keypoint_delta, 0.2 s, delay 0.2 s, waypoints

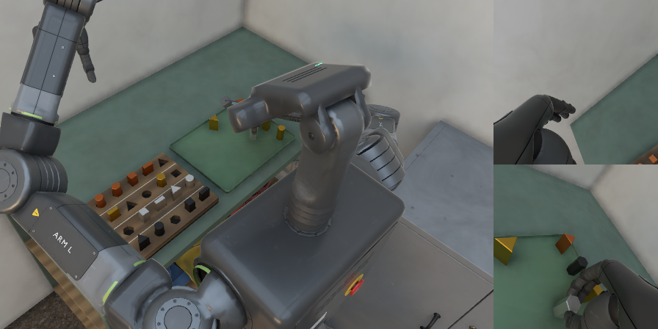R 88 942 974, 0 100 0, 10 0 99, 16, tips 15 32 123, 24 64 125, 6 63 124, -10 40 60, -21 40 54. L -312 538 722, 0 100 0, 69 0 -72, 96, tips 15 12 123, 21 -106 124, 4 -106 125, -13 -107 122, -28 -104 102. Base. Camera 992, 5 75 66, 100 -7 0

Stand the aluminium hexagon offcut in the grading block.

R496461498503501515499501484t503518494i498488496m500491496r500501497l500501497 L500500500500500500500500500 B500500500
